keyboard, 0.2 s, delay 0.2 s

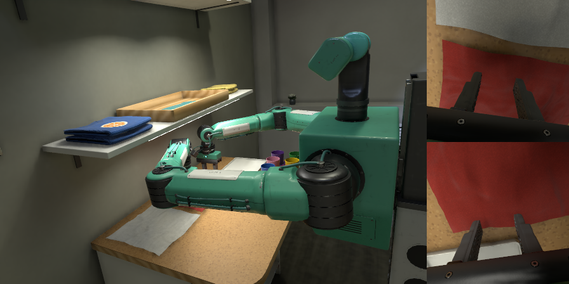R -66 550 1239, 1 100 -1, -87 1 49, 45. L -165 550 1074, 0 100 -1, -87 1 50, 45. Base. Camera 601, -3 30 95, 100 10 0

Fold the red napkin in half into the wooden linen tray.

R> a11 f2 w7 L> a11 f2 w7
